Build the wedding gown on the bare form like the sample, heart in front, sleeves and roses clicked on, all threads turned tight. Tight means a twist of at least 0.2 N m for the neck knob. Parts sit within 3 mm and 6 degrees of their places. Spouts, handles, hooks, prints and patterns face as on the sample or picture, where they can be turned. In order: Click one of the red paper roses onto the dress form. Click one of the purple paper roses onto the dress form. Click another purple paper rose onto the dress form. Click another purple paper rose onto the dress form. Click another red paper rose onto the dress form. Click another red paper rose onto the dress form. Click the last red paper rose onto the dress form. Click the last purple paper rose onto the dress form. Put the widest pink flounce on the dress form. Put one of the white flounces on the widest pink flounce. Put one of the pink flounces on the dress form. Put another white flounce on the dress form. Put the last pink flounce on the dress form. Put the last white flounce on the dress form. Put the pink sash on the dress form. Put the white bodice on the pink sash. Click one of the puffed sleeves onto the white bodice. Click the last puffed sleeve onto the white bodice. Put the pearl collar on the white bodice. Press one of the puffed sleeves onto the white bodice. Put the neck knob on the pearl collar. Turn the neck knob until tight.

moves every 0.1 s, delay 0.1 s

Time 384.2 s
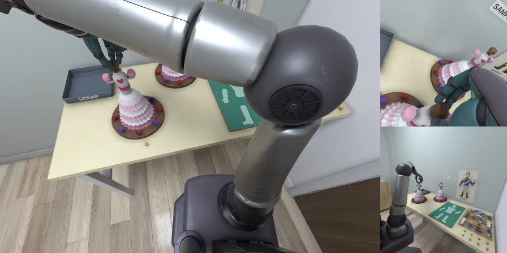C559 R448572340499600499521501598019t516529624i524563625m506563625r490542556l478541551e527532280

R501499499501522499500t500504499i500498499m500498499
R501499499500495500500t500499500i500502500m500501500
R502499499500466500500t501497500i500504500m500504500
R502499499500446500500t501496500i500505500m500505500
R501499498500435500500i500504500
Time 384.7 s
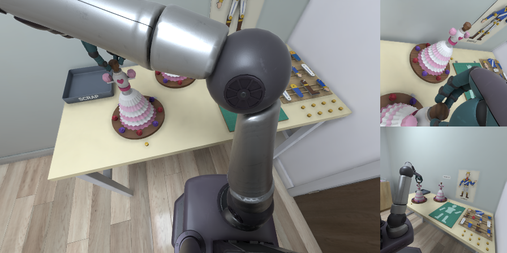C559 R448572340499600499544501590023t516527625i524565625m506565626r490542556l478541551e522535284

R501499498501431500500
R500499498501433501500t499500500m500501500r500500503l500500502
R500499499501436502500r500499504l500499503
R500499500501439502500r500497504l501498506
R500498500501439502500m501501500r500499505e515502513
